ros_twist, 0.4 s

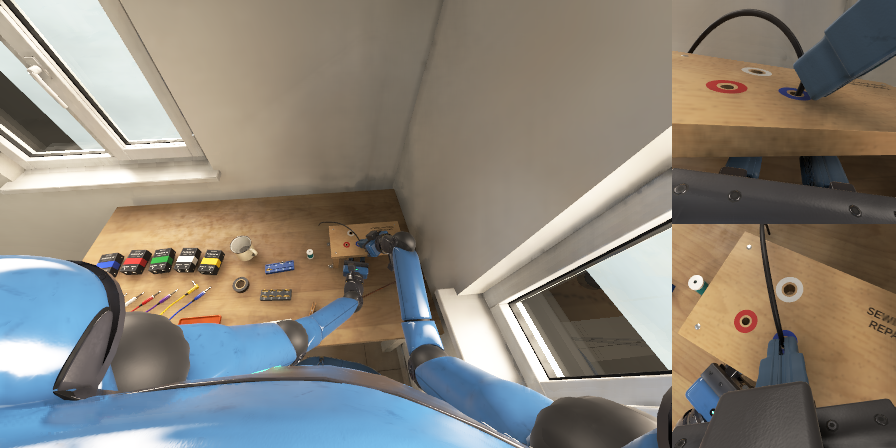R 579 -14 900, 39 51 -76, 80 -60 0, 3. L 590 2 841, 100 2 0, 2 -100 1, 34. Base. Camera 103 12 1652, 59 10 -80, 16 -99 0

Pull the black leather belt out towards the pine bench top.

right_twist: {linear: {x: 0.000, y: 0.000, z: 0.000}, angular: {x: 0.00, y: 0.00, z: 0.00}}
right_gripper: {position: 0.000}
left_twist: {linear: {x: 0.000, y: 0.000, z: 0.000}, angular: {x: 0.00, y: 0.00, z: 0.00}}
left_gripper: {position: 0.002}
cmd_vel: {linear: {x: 0.000, y: 0.000}, angular: {z: 0.000}}
